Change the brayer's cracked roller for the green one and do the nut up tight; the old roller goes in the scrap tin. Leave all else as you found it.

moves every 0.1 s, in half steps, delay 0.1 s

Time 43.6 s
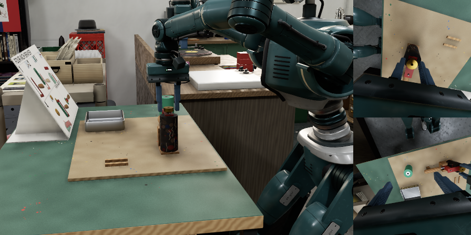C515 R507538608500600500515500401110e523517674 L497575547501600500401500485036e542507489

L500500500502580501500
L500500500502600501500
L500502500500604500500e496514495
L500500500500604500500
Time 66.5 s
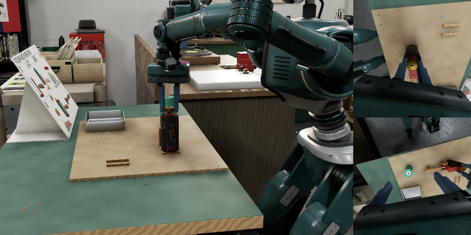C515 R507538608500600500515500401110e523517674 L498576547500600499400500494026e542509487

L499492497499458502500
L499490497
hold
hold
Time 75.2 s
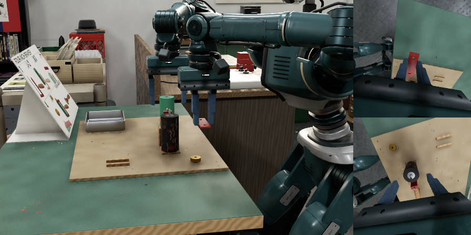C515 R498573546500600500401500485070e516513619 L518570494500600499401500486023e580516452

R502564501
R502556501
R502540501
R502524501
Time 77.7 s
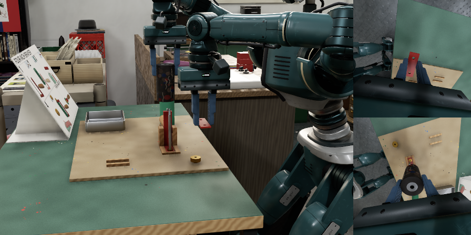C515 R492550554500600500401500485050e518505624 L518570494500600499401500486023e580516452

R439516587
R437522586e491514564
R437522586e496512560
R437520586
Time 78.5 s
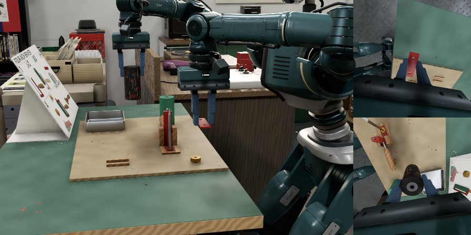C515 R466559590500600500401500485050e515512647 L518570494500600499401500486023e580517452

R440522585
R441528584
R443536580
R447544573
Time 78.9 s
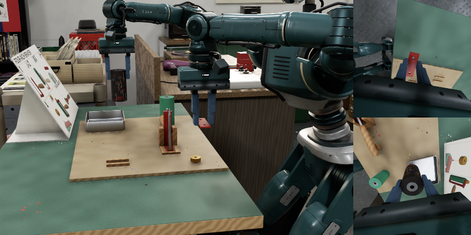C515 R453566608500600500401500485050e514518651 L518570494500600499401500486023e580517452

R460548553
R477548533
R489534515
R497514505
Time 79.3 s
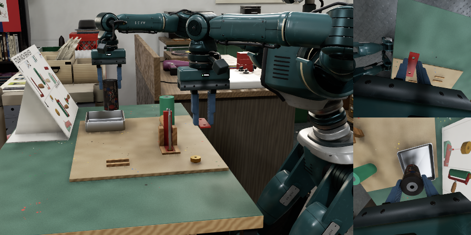C515 R447575616500600500401500485050e513523652 L518570494500600499401500486023e580517452

hold
hold
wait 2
R501526498
R501552498
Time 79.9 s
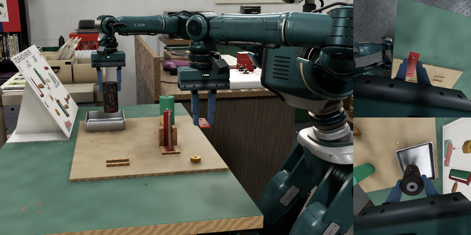C515 R447576616500600500401500485050e512524653 L518570494500600499401500486023e580516452

R500556500
R500538500
R501518498
hold
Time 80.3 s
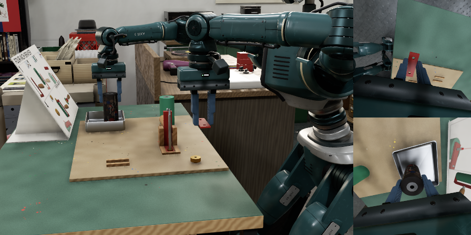C515 R447587616500600501401500485050e512529654 L518570494500600499401500486023e580517452

R500498500
hold
R500500500500500500525
hold
hold
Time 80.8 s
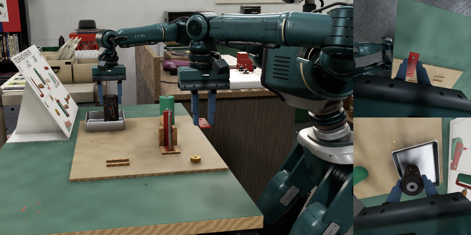C515 R447587616500600500401500485054e512529654 L518570494500600499401500486023e580516452

hold
hold
hold
R500498500
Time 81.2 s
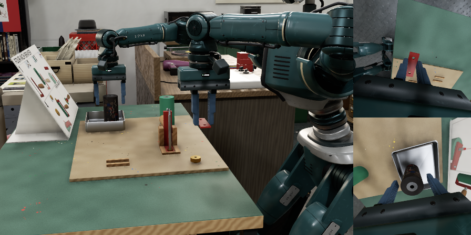C515 R447587616500600500401500485075e512529654 L518570494500600499401500486023e580517452

R500488500
R500474500
R500460500e503476495
R507452500
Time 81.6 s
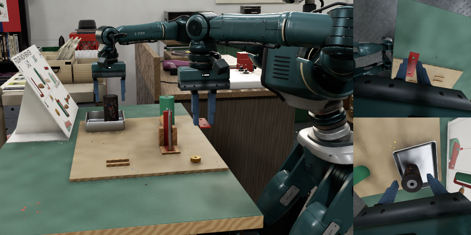C515 R447582616500600500401500485075e512526653 L518570494500600499401500486023e580516452

R533446498
R564450500
R589468498
R603490497
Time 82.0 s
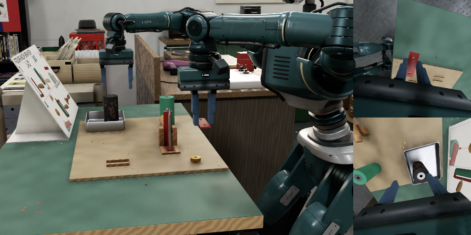C515 R458573616500600501401500485075e517520663 L518570494500600499401500486023e580516452

R610504496
R610506496e539488564
R609506495
R601508496
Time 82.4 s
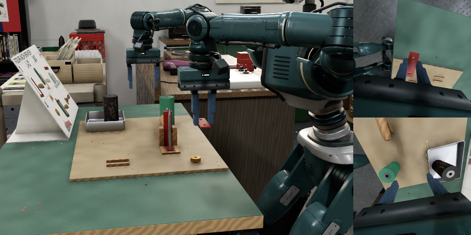C515 R481573615499600500401499485075e525517677 L518570494500600499401500486023e580516452

R580514497
R557514498
R531510499
hold
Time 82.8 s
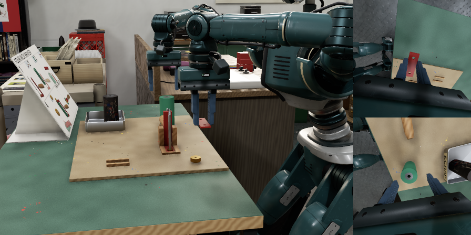C515 R494576615500600500401500485075e528518682 L518570494500600499401500486023e580516452

hold
hold
R503520499500500500493
R505540499
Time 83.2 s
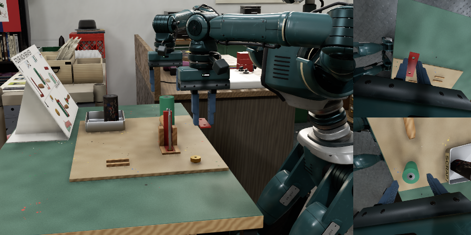C515 R494577615500600500401500485073e528519682 L518570494500600499401500486023e580516452

R505552499
R503550499e496516502
R502540501e497508498
R500526500
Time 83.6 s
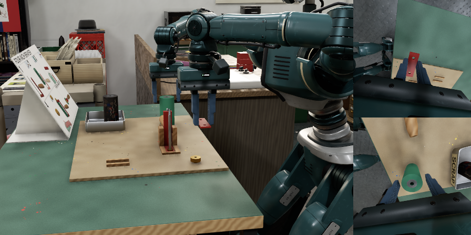C515 R495587615500600500401500485068e527522682 L518570494500600499401500486023e580517452

R500512500
hold
hold
R500500500
R500500500500500500470
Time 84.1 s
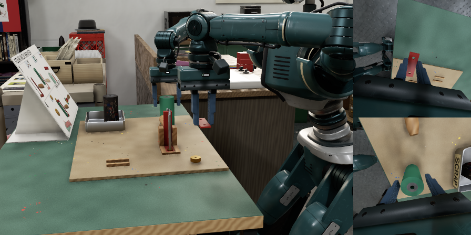C515 R495589615500600500401500485068e527522682 L518570494500600499401500486023e580517452

hold
hold
hold
hold
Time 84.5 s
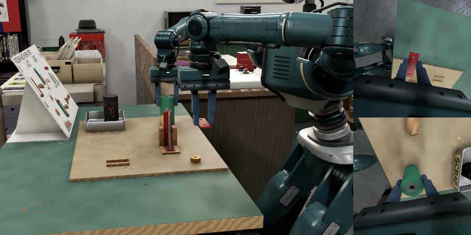C515 R495589615500600500401500485050e527522682 L518570494500600499401500486023e580517452

hold
R500496500
R500480500
R500458500
R500428496
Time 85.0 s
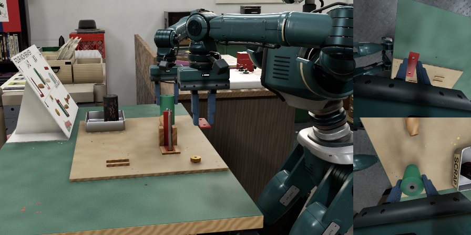C515 R495585615500600500401500485050e527521682 L518570494500600499401500486023e580517452

R501404489502500501500
R501394478504500500500
R502396464504500500500e493446459
R502408444504500500500e487446442
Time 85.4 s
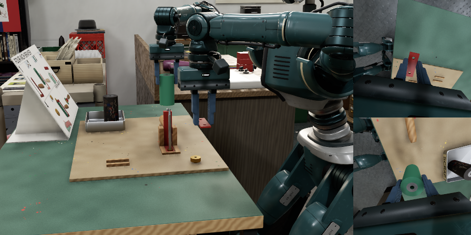C515 R495564610500600502401500485050e527512677 L518570494500600498401500486023e580516452

R502422428503500502500e482450430
R504442412504500500500e479458416
R506458402
R507478396503500502500
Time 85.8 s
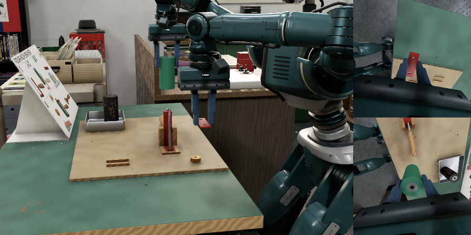C515 R496551593500600505401501485050e523503660 L518570494500600498401500486023e580517452

R506488393503500502500
R504496392503500502500
R504498392502500501500
R504500392502500501500
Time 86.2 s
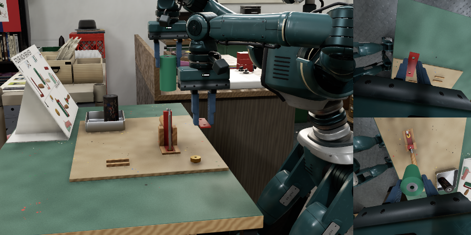C515 R497550570499600508401500485050e520501637 L518570494500600498401500486023e580517452

R505502395502500501500e507500387
R504508401503500502500
R502516411503500502500
R503526439
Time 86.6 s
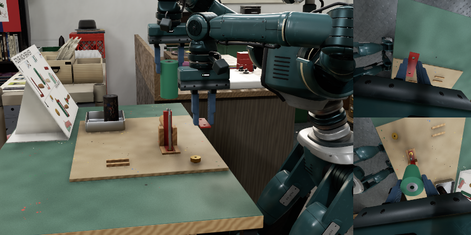C515 R498552549499599511401500486050e522503614 L518570494500600499401500486023e580517452

R500530468
R497520489500500500500
hold
hold
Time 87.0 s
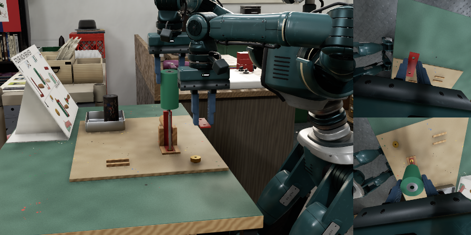C515 R498556544499599511401500485050e522506610 L518570494500600499401500486023e580517452

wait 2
R499502502
R501506503
R502510501
R500512500
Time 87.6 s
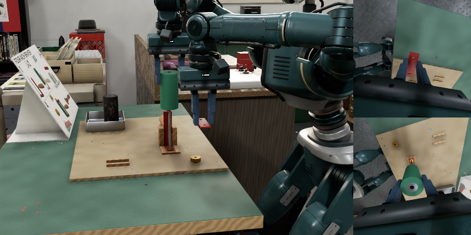C515 R498557545499599511401500485050e522506610 L518570494500600499401500486023e580517452

R501512498
R501510498
R500510500
R500510500
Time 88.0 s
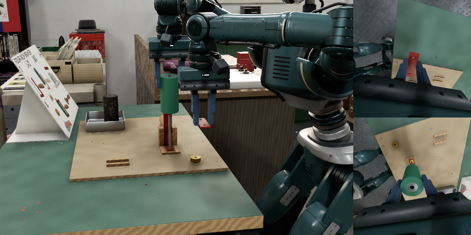C515 R498559545499599511401500485050e521507610 L518570494500600499401500486023e580517452

R500510500
R501510498
R501508498
R499506502496500500500
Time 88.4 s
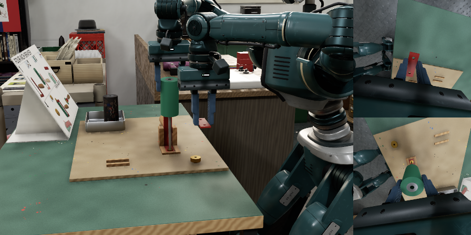C515 R498562545498599512401500486050e521508610 L518570494500600499401500486023e580517452

R498506503489500499500
R499506506488500498500
R499504506489500499500
R499504506489500499500
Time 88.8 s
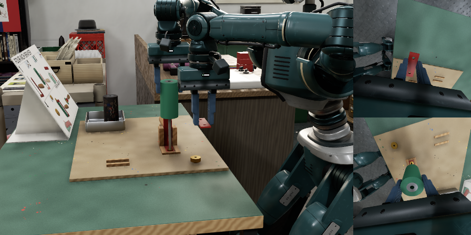C515 R498563546499600505401500485050e519508616 L518570494500600499401500486023e580517452

R499502506489500499500
hold
hold
hold
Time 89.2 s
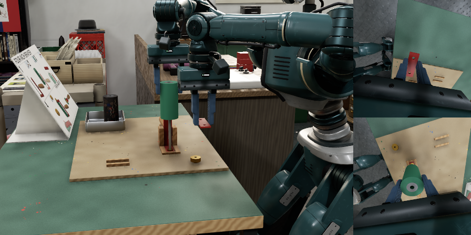C515 R498564547500600500401500485050e517509619 L518570494500600499401500486023e580517452

R500522500
R500546500
R500564500
R500568500
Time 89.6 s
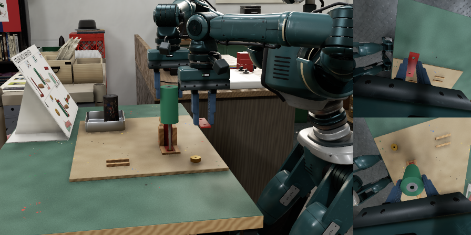C515 R498570547500600500401500485050e516512620 L518570494500600499401500486023e580517452

R500568500
R500560500e493520496
R500546500
R500530500
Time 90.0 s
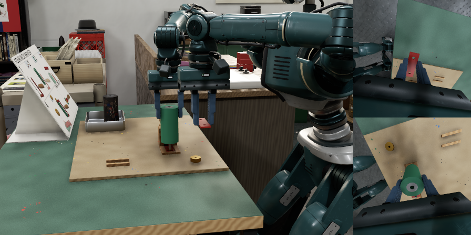C515 R498584547500600500401500486050e514517619 L518570494500600499401500486023e580516452

R500516500
hold
hold
hold
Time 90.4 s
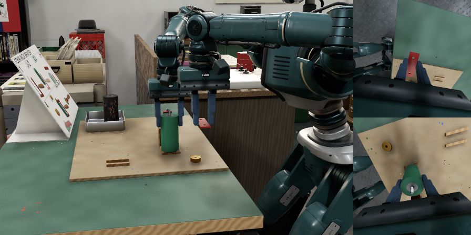C515 R498587547500600500401500485050e514518619 L518570494500600499401500486023e580516452

R500498500500500500522
hold
hold
hold
hold
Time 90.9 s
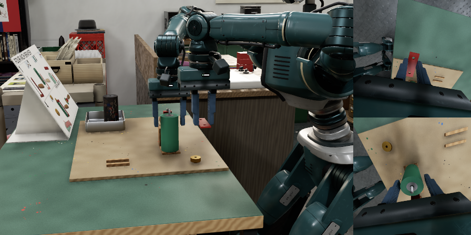C515 R498587547500600500401500485071e514518619 L518570494500600499401500486023e580516452

hold
R500492500
R500478500
R500458500
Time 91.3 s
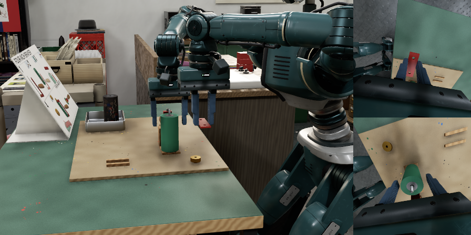C515 R498585547500600500401500485072e514517619 L518570494500600499401500486023e580516452

R500442500
R501432510 L496500511
R504422525 L487500534
R503428550 L479500562
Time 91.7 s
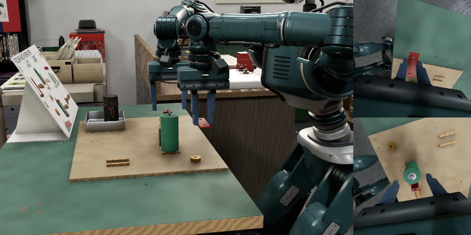C515 R498571549500600500401500485072e516511622 L517570497500600499401500486023e578515454

R505448576 L472500581
R505472593 L467500590
R505488595 L465500593e431470555
R506496598e513490595 L464500595e432470562
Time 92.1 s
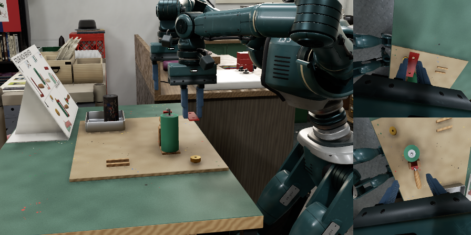C515 R499563567500600500401500485072e517507640 L510570515500600498401500486023e564510463

R508500599 L467500594
R507500601 L467500594
R505500600 L465500593
R506500598 L466502591
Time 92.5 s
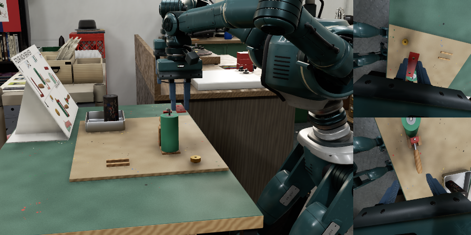C515 R500563588500600499401500485072e521507660 L503570535500600498401500486023e550506478

R507500596 L470504584
R507500585e534510573 L476508567
R505500567 L483512546
R503500543 L491514525
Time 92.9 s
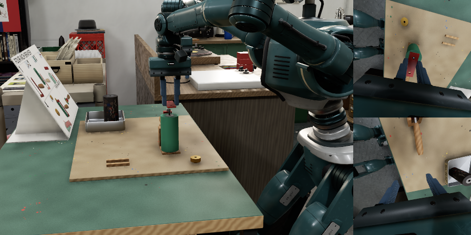C515 R502563605500600499401500485072e528510676 L498572550500600499401500486023e542506490

R501502519 L495508509
hold
hold
hold
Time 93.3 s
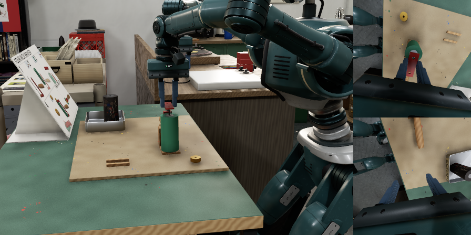C515 R502563608500600500401500485072e529510678 L497573551500600499401500486023e541507491

hold
L500502500
L500506500
L500510500
L500512500
L502512501
